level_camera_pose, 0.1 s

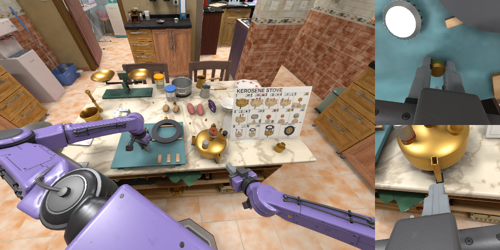R 192 599 262, -27 57 77, 95 0 33, 0. L -233 648 398, 0 100 0, 90 0 -44, 21. Base. Head 31 49. Camera 702, 0 75 66, 100 0 0
R548650316473557577595500533000 L442662350500600500590500456021 B500500500 E500500

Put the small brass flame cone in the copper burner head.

L446654350500600500590500456017 E499500
